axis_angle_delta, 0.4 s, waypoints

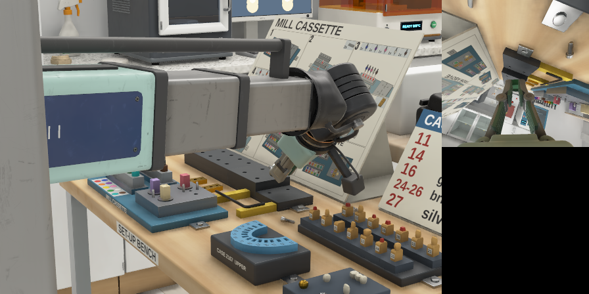R 383 -668 61, 76 -14 -64, -14 92 -37, 11. Camera -529 -24 390, 84 -49 -25, -50 -86 -1

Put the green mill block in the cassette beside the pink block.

position: 2.5 0.2 1.3; rotation: -0.74 0.08 0.67 42.1; gripper: 0.0
